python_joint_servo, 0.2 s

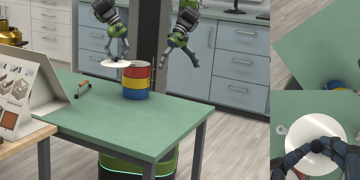R joints -10 8 100 41 -91 82, 560 -56 227, 36 9 -93, 30 -95 3, 14, tips 0 -14 144, 12 17 146, -12 17 146. L joints 4 -4 109 30 -72 106, 539 220 201, 31 17 -93, 48 -88 0, 126, tips 0 88 137, 12 -87 139, -12 -87 138. Torso joints 713. Base. Camera 2219 285 670, -93 -14 -33, -17 98 5
right.servo_j([-0.182, 0.134, 1.748, 0.713, -1.597, 1.423])
right.gripper.move(0.014)
right.move_thumb(0.000, -0.014, 0.144)
right.move_index(0.012, 0.017, 0.146)
right.move_middle(-0.012, 0.017, 0.146)
left.servo_j([0.068, -0.065, 1.900, 0.521, -1.253, 1.851])
left.gripper.move(0.126)
left.move_thumb(0.000, 0.088, 0.137)
left.move_index(0.012, -0.087, 0.139)
left.move_middle(-0.012, -0.087, 0.138)
torso.move(0.713)
base.move(0.000, 0.000, 0.000)

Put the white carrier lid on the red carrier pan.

right.servo_j([-0.279, 0.084, 1.967, 0.654, -1.657, 1.636])
right.gripper.move(0.000)
right.move_thumb(0.000, 0.013, 0.128)
right.move_index(0.012, -0.008, 0.135)
right.move_middle(-0.012, -0.007, 0.135)
left.move_index(0.012, -0.086, 0.139)
left.move_middle(-0.012, -0.088, 0.138)
